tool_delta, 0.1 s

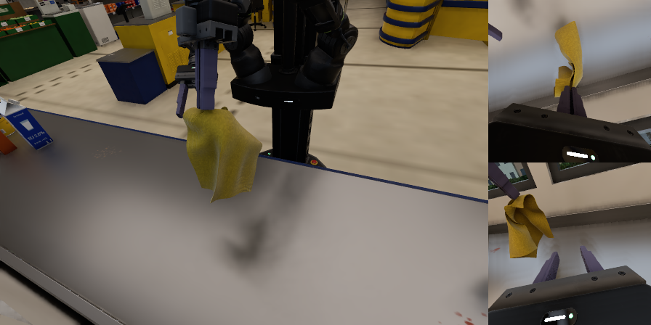R -177 295 546, -14 47 -87, -99 1 16, 50. L -87 182 368, -16 91 -37, 61 -20 -77, 3. Camera 1329, -7 67 74, 100 10 0

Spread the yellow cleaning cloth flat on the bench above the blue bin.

R500500500500500500500 L500500500500500500503
